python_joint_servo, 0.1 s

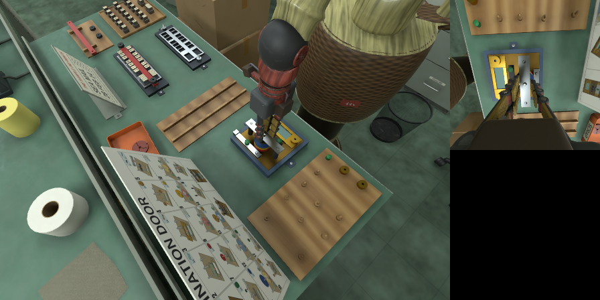R joints 33 11 38 101 0 30 -86, 436 -265 96, 0 0 -100, 80 -60 0, 25. Torso joints 310. Base. Camera 784 -268 635, -44 -15 -88, -24 97 -4
arm.servo_j([0.581, 0.199, 0.667, 1.758, 0.000, 0.518, -1.507])
arm.gripper.move(0.025)
torso.move(0.310)
base.move(0.000, 0.000, 0.000)

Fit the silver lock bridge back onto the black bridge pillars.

arm.servo_j([0.580, 0.203, 0.669, 1.757, 0.001, 0.512, -1.506])
arm.gripper.move(0.000)
